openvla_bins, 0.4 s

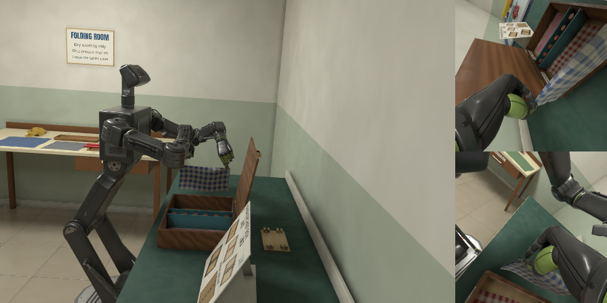R -231 66 2044, -6 97 24, -1 -24 97, 0, tips 15 29 124, 18 43 123, 6 45 63, -10 43 56, -22 42 51. L -1 81 2044, 33 91 23, -1 -24 97, 0, tips 16 -41 123, 16 -56 124, 6 -45 62, -10 -43 56, -22 -42 51. Base. Camera 777, 6 -97 -23

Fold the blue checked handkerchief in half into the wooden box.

128 128 128 128 128 128 0 128 128 128 128 128 128 128 128 128 128 128 128 128 128 128 128 128 128 128 128 128 0 128 128 128 128 128 128 128 128 128 128 128 128 128 128 128 133 80 128
